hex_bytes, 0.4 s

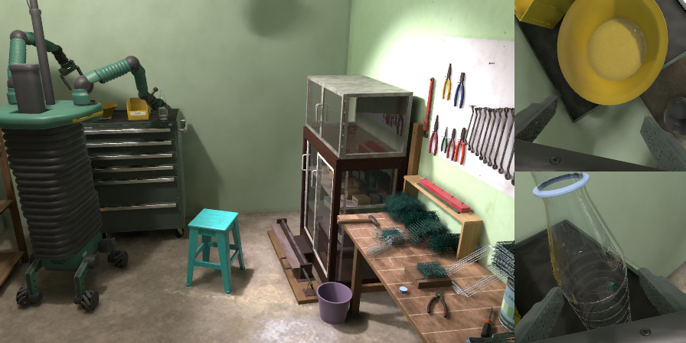R -677 604 3019, 32 53 79, 93 -1 -37, 99. L -1279 422 3016, 24 90 36, -60 43 -67, 110. Base. Camera 1021, 0 34 94, 100 0 0

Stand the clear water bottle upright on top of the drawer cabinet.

81B7FB74C8047FB8061A0800800800800800800001800800800
